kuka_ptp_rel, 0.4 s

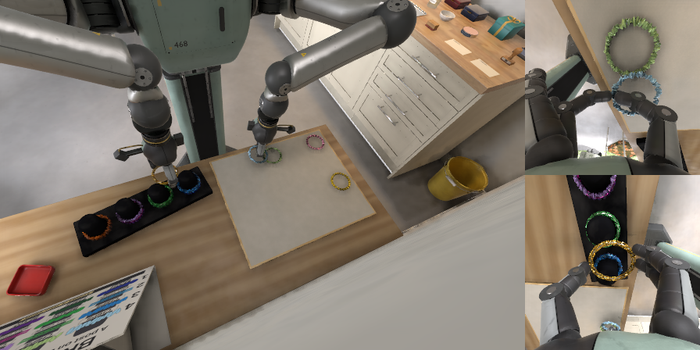R joints 124 37 -122 135 -71 12 -6, 383 -199 120, -1 -11 -99, -99 -15 2, 64, tips 0 -42 145, 23 36 147, 0 40 147, -23 78 145. L joints 101 31 -112 130 -68 4 -18, 338 108 39, -15 -4 -99, 90 -42 -12, 3, tips 0 12 129, 23 -94 136, 0 -8 131, -23 -89 139. Torso joints 738. Base. Camera 780 -141 713, -42 28 -86, 40 91 9

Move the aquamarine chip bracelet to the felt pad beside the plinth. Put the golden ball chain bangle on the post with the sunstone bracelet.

R: PTP_REL {A1 4.76, A2 15.81, A3 -8.31, A4 -4.33, A5 -2.89, A6 -1.36, A7 -20.73}
R: GRIP(49.7)
L: PTP_REL {A1 -3.77, A2 -9.08, A3 4.63, A4 -4.11, A5 2.47, A6 -1.59, A7 17.04}
L: GRIP(0.4)
L: SET_thumb({thumb_x 0.0, thumb_y -2.2, thumb_z -1.8})
L: SET_index({index_x 0.0, index_y 5.6, index_z 3.8})
L: SET_middle({middle_x 0.0, middle_y 4.0, middle_z -2.7})
L: SET_ring({ring_x 0.0, ring_y 3.0, ring_z 2.6})
